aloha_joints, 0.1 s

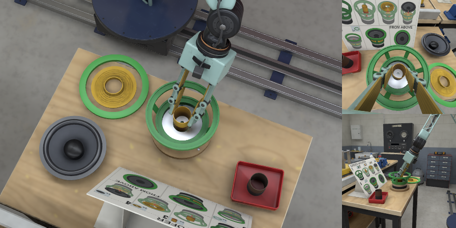R joints -44 40 107 -61 29 -71, 731 488 136, 50 -10 -86, -19 -98 0, 51. Torso joints 147. Camera 1277 687 1661, -32 -14 -94, -39 92 0
[-0.775, 0.694, 1.867, -1.059, 0.503, -1.241, 0.29, 0.147]

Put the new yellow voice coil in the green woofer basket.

[-0.775, 0.709, 1.873, -1.100, 0.490, -1.197, 0.24, 0.147]
